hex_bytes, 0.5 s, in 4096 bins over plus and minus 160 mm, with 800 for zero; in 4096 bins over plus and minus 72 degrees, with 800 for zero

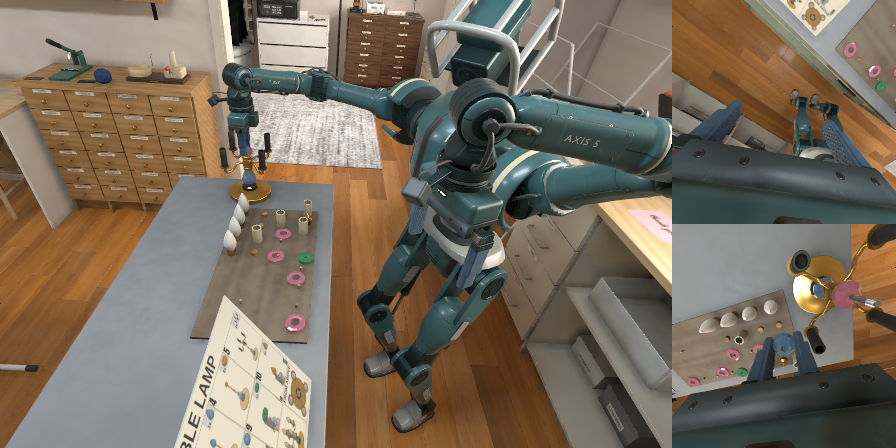R -242 532 1018, 0 100 -1, 8 1 100, 26. L 170 362 406, 0 100 0, -40 0 92, 110. Base. Camera 763, 3 62 79, 100 -5 0

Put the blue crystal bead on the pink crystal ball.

893C2D653809807624FF6800800800800800800000800800800
